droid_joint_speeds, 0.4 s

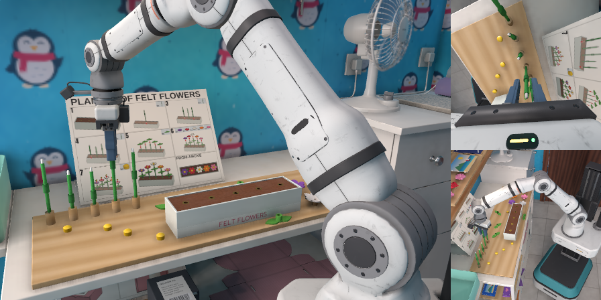R joints 43 37 76 0 66 -53, 517 -430 166, 1 0 -100, 17 -99 0, 24. Torso joints 395. Base. Camera 269 420 454, -2 -95 -31, -100 2 1

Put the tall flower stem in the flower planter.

[0.00, 0.00, 0.00, 0.00, 0.00, 0.00, 0.95, 0.000, 0.000, 0.000, 0.000]
